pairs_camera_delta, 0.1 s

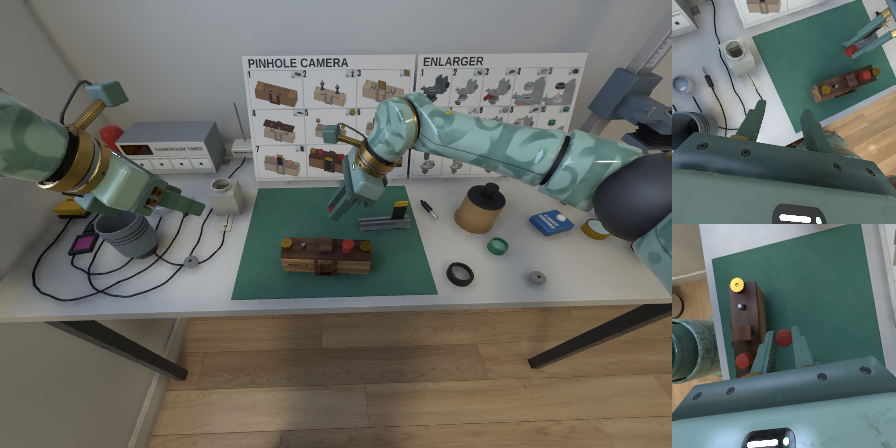R -2 -30 529, -50 59 63, -7 -76 65, 22. L -236 -37 402, 30 21 93, 83 43 -36, 49. Base. Head 2 49. Camera 472, 0 -66 -76

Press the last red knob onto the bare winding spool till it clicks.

R: position x=-11 y=-4 z=-24 rotation rx=-0.1 ry=+2.3 rz=+2.6 grip=-21 | L: position x=+0 y=+0 z=+0 | base forward=+0 left=+0 turn_left=+0.0
